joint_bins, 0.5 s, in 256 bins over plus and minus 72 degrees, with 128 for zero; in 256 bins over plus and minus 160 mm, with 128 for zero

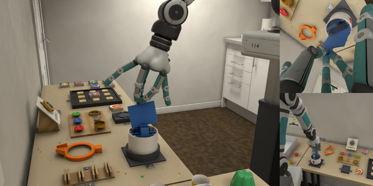R joints 17 26 127 7 5 -91, 539 -145 188, 36 -10 -93, 38 92 5, 3, tips 0 -7 146, 100 -32 140, 7 8 147, -6 8 148, -98 -32 140. Torso joints 847. Base. Camera 919 472 437, -50 -81 -31, -85 53 -1

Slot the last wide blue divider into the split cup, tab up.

125 128 140 141 100 115 0 128 128 128 128 128 128 128 128 128 128 128 128 128 128 128 128 128 128 128
